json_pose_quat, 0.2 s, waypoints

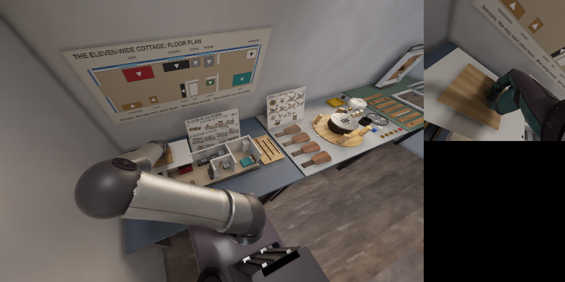R 535 238 258, 3 -1 -100, 100 -3 3, 18, tips 16 29 125, 22 63 128, 4 60 128, -10 40 66, -21 39 60. Base. Camera 12 130 943, 58 -23 -78, -36 -93 0
{"arm": {"position": [0.535, 0.238, 0.258], "rotation": [0.014, 0.718, 0.696, 0.007], "gripper": 0.018, "thumb": [0.016, 0.029, 0.125], "index": [0.022, 0.063, 0.128], "middle": [0.004, 0.060, 0.128], "ring": [-0.010, 0.040, 0.066], "little": [-0.021, 0.039, 0.060]}, "base": [0.000, 0.000, 0.000]}

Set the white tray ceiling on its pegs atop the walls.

{"arm": {"position": [0.496, 0.194, 0.254], "rotation": [0.017, 0.714, 0.700, 0.000], "gripper": 0.003, "thumb": [0.016, 0.044, 0.121], "index": [0.021, 0.055, 0.127], "middle": [0.004, 0.051, 0.125]}}
